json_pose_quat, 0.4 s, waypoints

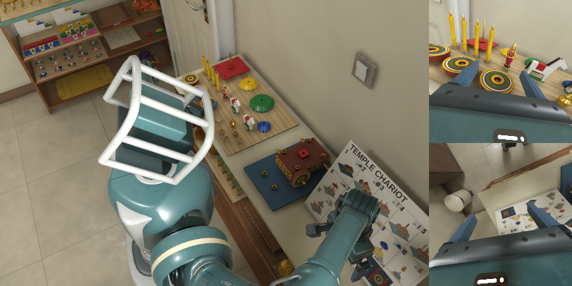R 392 -277 345, 0 0 -100, 0 100 0, 110. L 303 657 59, 87 48 -10, 49 -87 1, 89. Base. Camera 60 -592 1238, 13 64 -76, 95 -30 -9
{"right": {"position": [0.392, -0.277, 0.345], "rotation": [0.000, 0.000, -1.000, 0.000], "gripper": 0.110}, "left": {"position": [0.303, 0.657, 0.059], "rotation": [0.165, -0.718, -0.192, -0.649], "gripper": 0.089}, "base": [0.000, 0.000, 0.000]}

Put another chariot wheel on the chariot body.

{"left": {"position": [0.300, 0.657, 0.023], "rotation": [0.174, -0.719, -0.189, -0.646]}}
